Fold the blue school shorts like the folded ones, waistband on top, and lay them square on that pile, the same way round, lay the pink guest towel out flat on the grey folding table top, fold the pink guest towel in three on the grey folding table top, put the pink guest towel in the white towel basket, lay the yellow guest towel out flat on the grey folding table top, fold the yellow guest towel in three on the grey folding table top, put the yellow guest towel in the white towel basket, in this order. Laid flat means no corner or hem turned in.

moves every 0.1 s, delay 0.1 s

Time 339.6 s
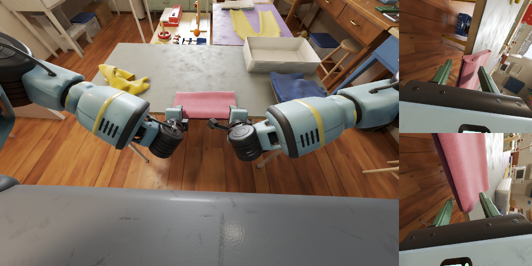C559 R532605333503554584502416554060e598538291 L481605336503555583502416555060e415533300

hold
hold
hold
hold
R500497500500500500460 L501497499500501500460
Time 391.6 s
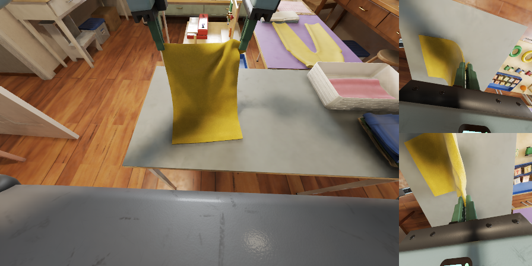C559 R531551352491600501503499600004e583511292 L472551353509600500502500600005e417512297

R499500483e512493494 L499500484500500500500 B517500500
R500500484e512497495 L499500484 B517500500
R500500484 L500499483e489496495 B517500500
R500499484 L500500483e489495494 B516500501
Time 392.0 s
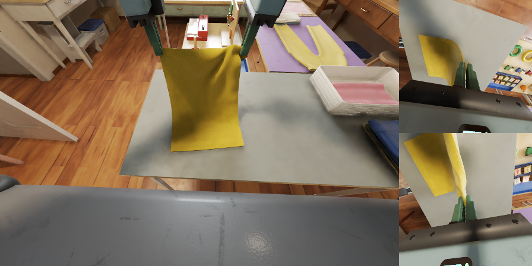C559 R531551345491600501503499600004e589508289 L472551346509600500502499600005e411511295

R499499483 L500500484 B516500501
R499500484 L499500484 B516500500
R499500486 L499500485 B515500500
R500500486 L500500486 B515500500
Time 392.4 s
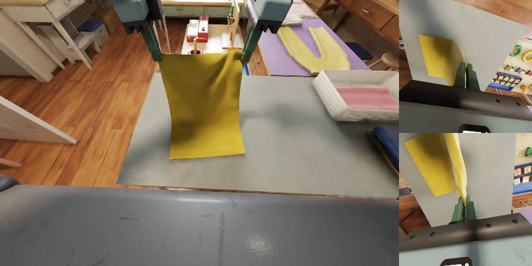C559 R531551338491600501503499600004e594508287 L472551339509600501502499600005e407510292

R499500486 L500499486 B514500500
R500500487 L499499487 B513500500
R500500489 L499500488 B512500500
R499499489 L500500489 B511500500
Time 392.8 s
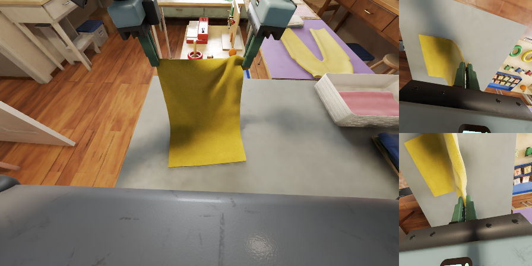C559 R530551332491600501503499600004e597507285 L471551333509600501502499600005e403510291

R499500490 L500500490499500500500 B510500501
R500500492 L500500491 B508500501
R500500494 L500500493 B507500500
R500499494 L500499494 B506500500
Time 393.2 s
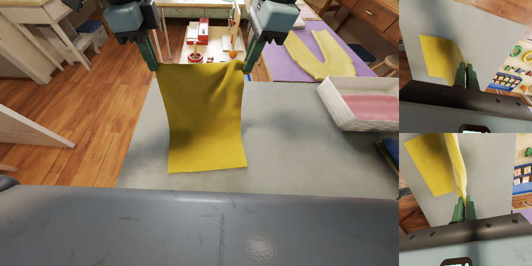C559 R530551327491600501503499600004e599507284 L471551329509600500502500600005e401510289

R500499495 L500499496e498495497 B504500500
R500500497 L500500497e499496498 B503500500
hold
hold
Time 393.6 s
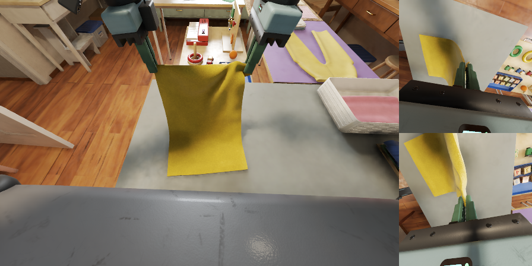C559 R530551326491600501503499600004e600507284 L471551327509600500502500600005e400509289

hold
hold
hold
R500507506 L500507507
R500513513500501500500 L500513515500501500500
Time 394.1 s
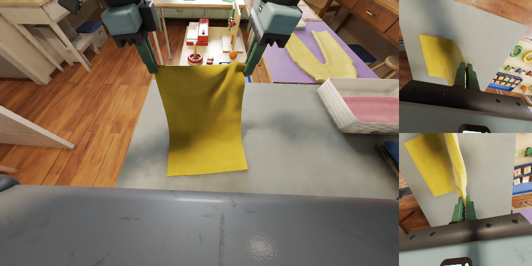C559 R530551326491600501503499600004e600507284 L471551327509600500502500600005e400509289

R500519518 L501518520
R500521519500501500500 L501520521500501500500
R500523520 L500523521
R500524520500501500500 L500524522501501500500
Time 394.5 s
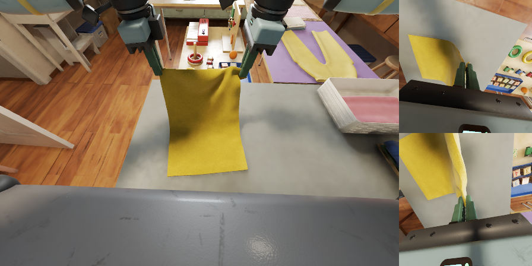C559 R530559333491600500504500600004e597511286 L471559336509600499503501600005e403513292

R499526521500501499500 L499526522e510511508
R499528521 L499528522501501501500e510511507
R498529520500501499500 L499529522e512512508
R499529520 L498530521500501501500
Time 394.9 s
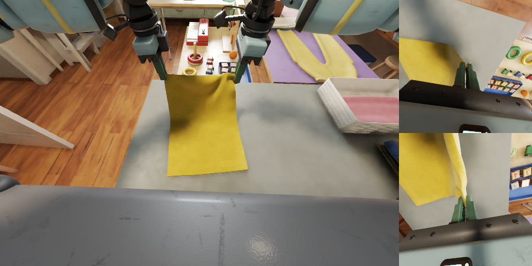C559 R530571342492600500504500600004e593517290 L471571345508600500505500600005e407518295

R499529519500501499500 L498529520
R499530517499501499500 L498529518499501501500
R499527516498501499500 L499527516498501502500
R499525514498501499500 L499525514498500502500
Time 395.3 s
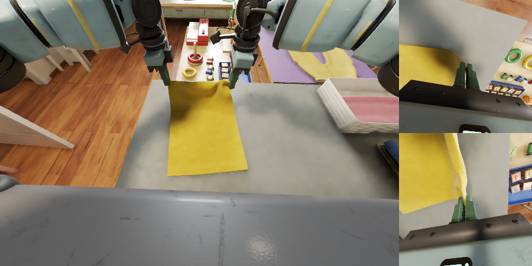C559 R529584350493600498505502600004e587524294 L470584353506600498506502600005e413525298

R499523512498501499500 L499523513498500501500
R499519509498501499500 L499519511
R500511505 L499511506499500500500
L500504501
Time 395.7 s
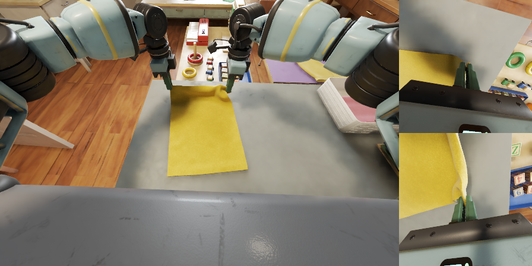C559 R529593355495600495506505600004e580531296 L470593359505600495506505600005e419532301

R500500500
hold
hold
R500500505500499500500 L499500502501499501500
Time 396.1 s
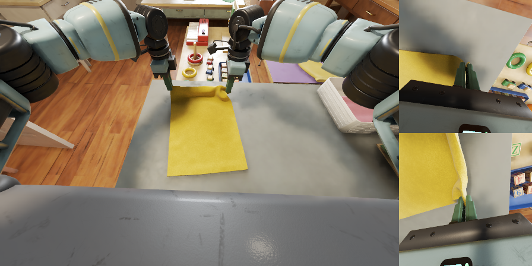C559 R529593355495600496506505600004e579531297 L470593359505600494506505600005e420533301

R500500509500497500500 L499500503501497501500
R499501512501496499500 L499501504502496501500
R498502514502495499500 L498502504502496501500
R498503515502495499500 L498502504502495501500
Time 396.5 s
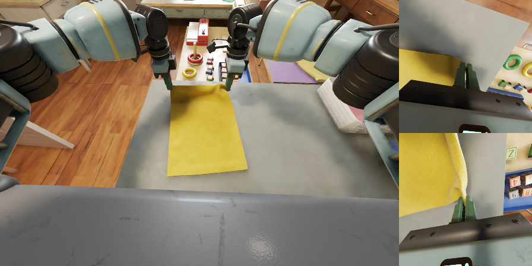C559 R528593359496600496501504600004e575532297 L470593360504600497501503600005e420532301

R499503515502495499500 L499503505503495501500
R499505514504495499500 L500504505504496501500e500497500
R499506513505496499500 L499506505504496501500
R499506511504497499500 L500506505504497501500
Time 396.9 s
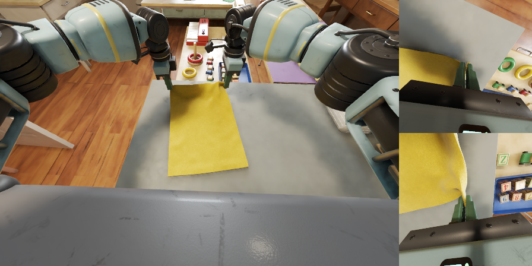C559 R528595365497600500494500600004e568534298 L469595362503600502494498600005e420532301

R499506509504497500500 L499507504503497501500
R499504505
L500501501
L500500500501500500500
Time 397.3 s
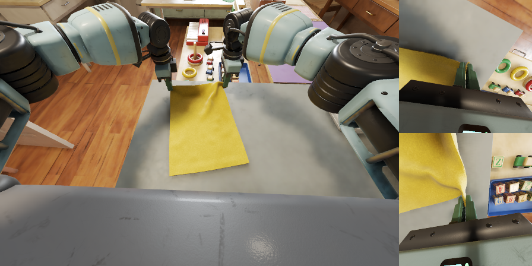C559 R528597368497600504491495600004e566536298 L469597363501600505491495599005e420533301

L500500500
hold
hold
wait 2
R501504498501499499500 L500503498500499501500
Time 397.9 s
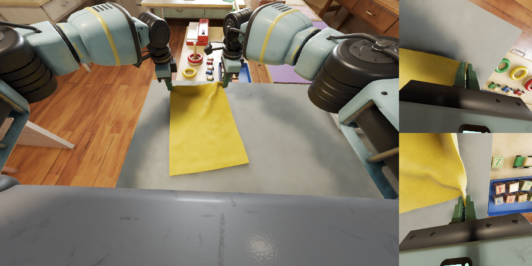C559 R528597368497600504491495600004e566536298 L469597363501600506491494599005e420533301

R501508496501498499500 L501507496
R501510494501498499500 L501510494499498501500
R501511493500498499500 L500510494
R501511493500498499500 L500509494500498501500
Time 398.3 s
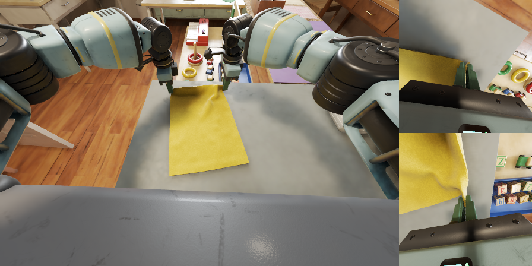C559 R528601366499600505489494599004e569536298 L469600362500600505489495599005e420534301

R500509494500498499500 L501508495500498501500
R501505497 L501505497
R501502499500499500500
hold
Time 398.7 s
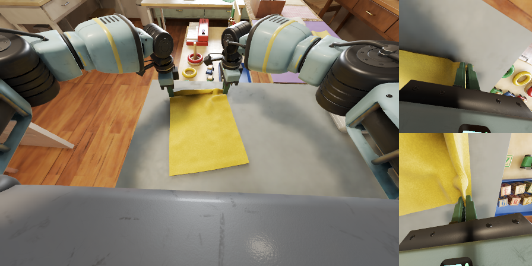C559 R528604365500600505487495599004e571537298 L470603360499600505487495599005e419535301

hold
L500501500
R500501501 L500502500499499499500
R500502501499499500500 L500502500498499499500
R500502500498499499500 L500502500497499500500
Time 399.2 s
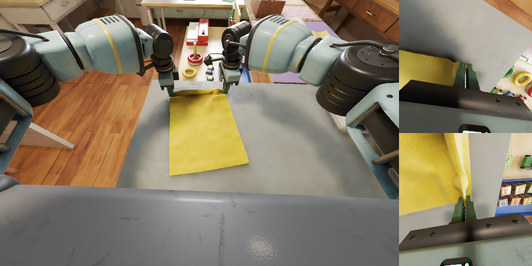C559 R528604365499600505487495599004e571538298 L470603360499600505487495599005e419535301

R500502500497499499500 L500503500497499500500
R500502500 L499503500497499499500
R500502500498499500500 L499503500497499499500
hold
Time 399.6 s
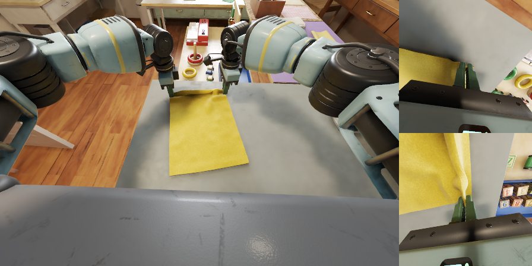C559 R528604365500600502486498599004e568539298 L470604360500600500486500599005e421536302

hold
R500502501500500500540 L500503501500500500536
R500502504500500500540 L499503504
R499501508499499500539 L499502507
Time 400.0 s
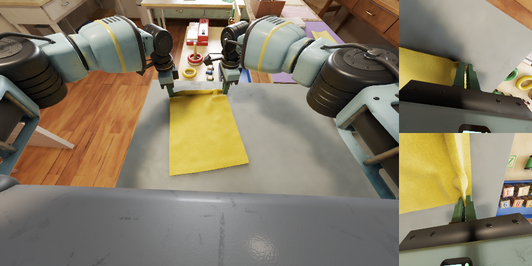C559 R528604365500600501486499599011e567539299 L470604360501600499485501599013e421537302

R498501509 L499502508
R498501509500500500500 L498503508
R499501509 L498502509
R499501510 L499502509
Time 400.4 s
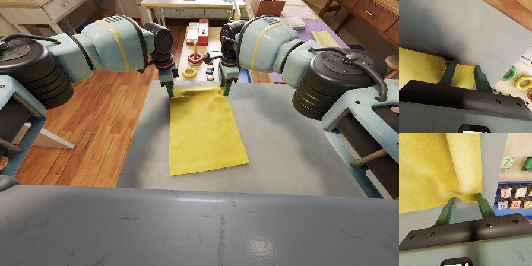C559 R528604368500600500485500599050e560541298 L469604363501600499485502599041e424538302

R498501509 L499503509
L498503509
hold
hold
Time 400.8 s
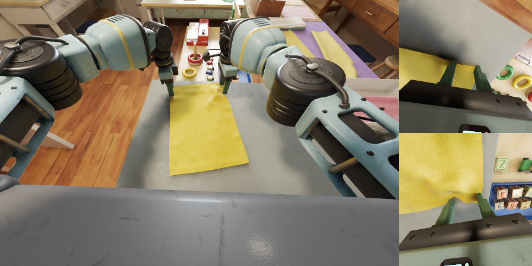C559 R527605371500600500485500599050e547543297 L469604367501600498485502599041e428539303

hold
R502497501501500500500 L500498501501500501500
R503492500502500500500 L500493500
R504488497502500500500 L500489498
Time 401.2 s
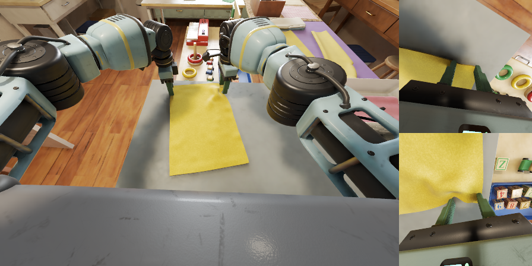C559 R527604371500600501485499599050e550543297 L469603367501600499485501599041e428539303

R501483494502500500500 L500483496
R501480491 L500480493500501501500
R501479490 L501480490
R501481489 L502481489500500500500
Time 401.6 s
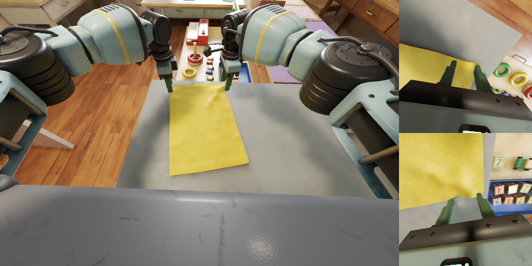C559 R528597369500600504485496599050e564536298 L469597365500600499486500599041e425535302

R500483489 L501483488
R500487490 L501486489e490489497
R500493494 L501492493e495491498
R500498499
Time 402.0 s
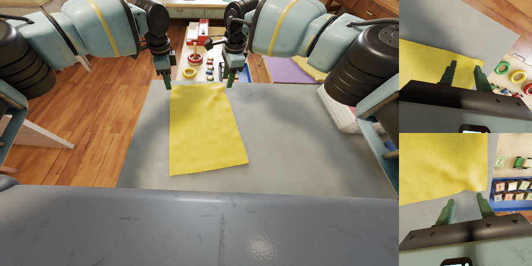C559 R528590364500600504485496599050e571531298 L469589360499600500486500599041e420530301

hold
hold
hold
L501500498
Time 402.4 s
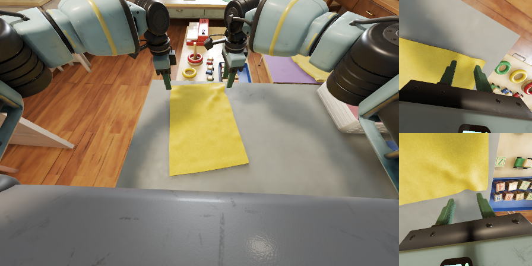C559 R528590364500600503485497599050e571530298 L469589360499600500486500599041e420529301

R500505499 L503501487
R499510499499501500500 L506501474500501500500
R499513499 L508500464
R498514499499501500500 L509501459500501499500
